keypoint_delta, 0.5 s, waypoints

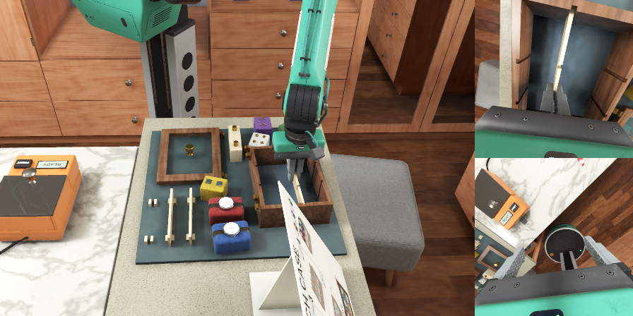R -576 449 924, 0 100 0, -84 0 54, 110. L 146 743 788, 0 100 0, -99 0 -10, 4. Base. Camera 796, 1 66 75, 100 -1 0

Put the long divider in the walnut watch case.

R499500500501500500501500500 L500516500504500500496500500 B500500499
